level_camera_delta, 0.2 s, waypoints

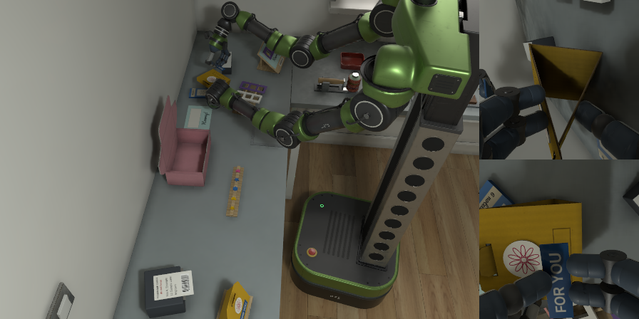R -103 1187 1502, -8 99 -9, 65 12 75, 10, tips 0 -14 129, 12 14 130, -12 14 130. L -99 1236 1419, 4 35 93, -32 89 -32, 20, tips 0 21 145, 12 -19 146, -12 -15 146. Base. Camera 1300, 0 77 64, 100 1 0

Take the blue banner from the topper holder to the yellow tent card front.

R501523500499502502490t500502499i500498499m500498499 L500500500500500500485t500488496i500511497m500506498 B500500500
